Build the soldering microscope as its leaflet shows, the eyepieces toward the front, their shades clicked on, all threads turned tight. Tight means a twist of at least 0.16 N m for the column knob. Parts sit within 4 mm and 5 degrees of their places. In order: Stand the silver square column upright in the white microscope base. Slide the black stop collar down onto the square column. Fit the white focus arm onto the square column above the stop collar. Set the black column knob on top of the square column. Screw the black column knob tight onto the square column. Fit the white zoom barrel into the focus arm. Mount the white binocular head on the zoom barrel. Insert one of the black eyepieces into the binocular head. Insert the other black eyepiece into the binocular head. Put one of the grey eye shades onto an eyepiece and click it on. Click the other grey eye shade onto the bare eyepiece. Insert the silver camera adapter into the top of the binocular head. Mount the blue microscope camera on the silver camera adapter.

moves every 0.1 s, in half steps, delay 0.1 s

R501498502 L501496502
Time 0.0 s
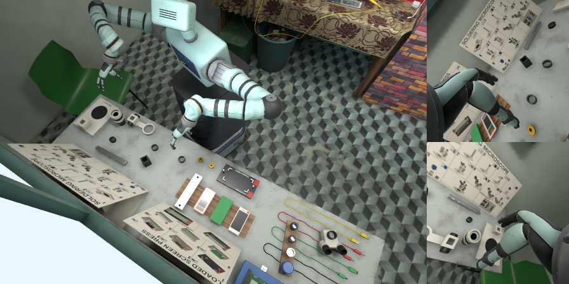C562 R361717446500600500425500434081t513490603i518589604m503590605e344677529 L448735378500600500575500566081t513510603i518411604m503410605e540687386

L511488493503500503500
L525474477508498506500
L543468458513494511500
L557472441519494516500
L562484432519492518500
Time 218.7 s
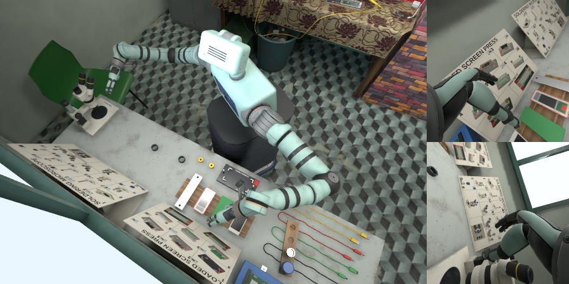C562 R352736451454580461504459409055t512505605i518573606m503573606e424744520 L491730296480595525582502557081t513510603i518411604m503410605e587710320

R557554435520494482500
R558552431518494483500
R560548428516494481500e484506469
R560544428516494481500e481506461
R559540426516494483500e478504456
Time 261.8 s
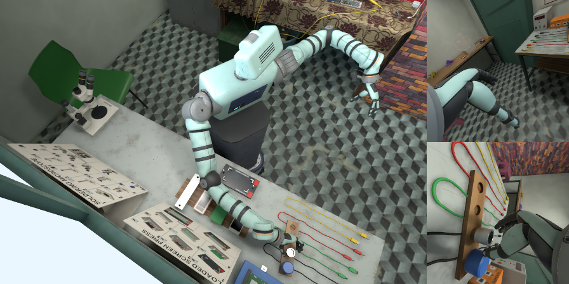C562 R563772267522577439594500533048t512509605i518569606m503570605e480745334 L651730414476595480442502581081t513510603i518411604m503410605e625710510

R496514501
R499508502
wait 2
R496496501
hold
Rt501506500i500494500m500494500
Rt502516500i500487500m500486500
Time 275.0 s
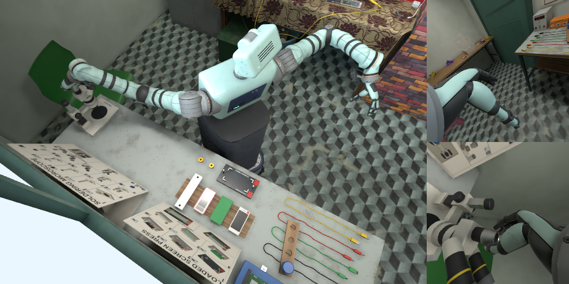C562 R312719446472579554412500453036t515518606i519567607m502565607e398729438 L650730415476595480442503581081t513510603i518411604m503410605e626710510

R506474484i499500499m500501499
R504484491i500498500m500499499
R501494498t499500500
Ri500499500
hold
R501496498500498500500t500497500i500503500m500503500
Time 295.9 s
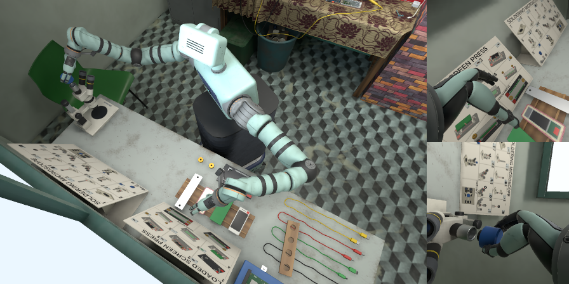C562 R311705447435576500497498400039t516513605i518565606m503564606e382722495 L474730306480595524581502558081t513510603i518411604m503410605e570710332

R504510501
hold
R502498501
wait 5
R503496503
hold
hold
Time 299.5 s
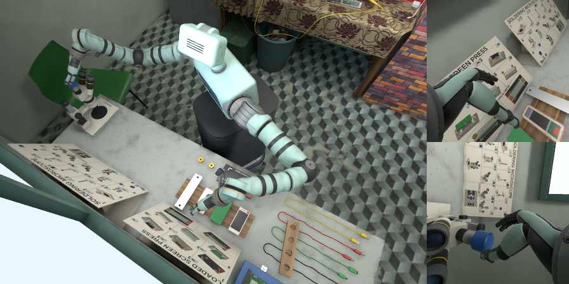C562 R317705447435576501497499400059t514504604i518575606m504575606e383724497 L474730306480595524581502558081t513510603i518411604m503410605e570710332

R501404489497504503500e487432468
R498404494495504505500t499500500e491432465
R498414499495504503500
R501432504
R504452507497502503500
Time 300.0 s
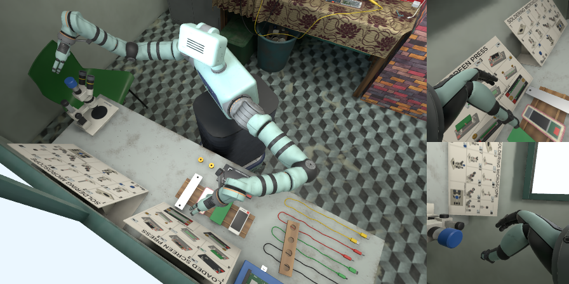C562 R317682445434575501494495400058t513504604i517575606m504575606e381706491 L474730306480595524581502558081t513510603i518411604m503410605e570710332

R503474505
R501490504
hold
hold
hold
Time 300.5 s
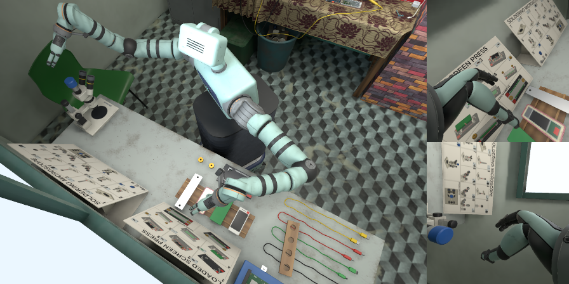C562 R317675445433574500493494400058t513504604i517575606m504575606e381702490 L474730306480595524581502558081t513510603i518411604m503410605e570710332

hold
hold
hold
hold
hold
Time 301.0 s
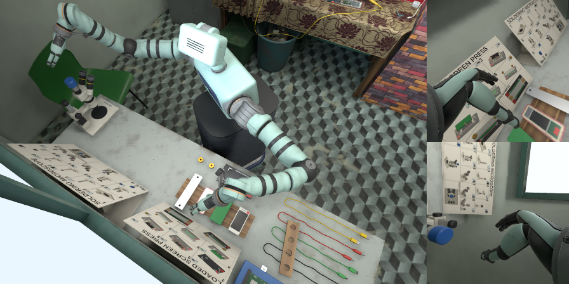C562 R317675445433574500493494400058t513504604i517575606m504575606e381702490 L474730306480595524581502558081t513510603i518411604m503410605e570710332

hold
hold
hold
hold
hold
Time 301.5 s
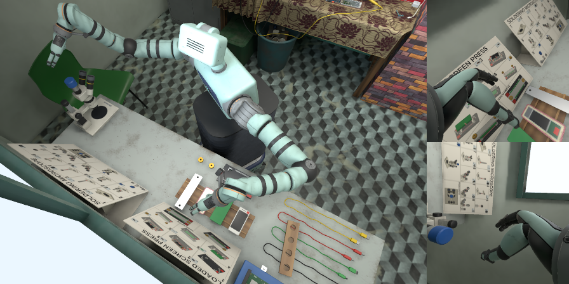C562 R317675445433574500493494400058t513504604i517575606m504575606e381702490 L474730306480595524581502558081t513510603i518411604m503410605e570710332

done
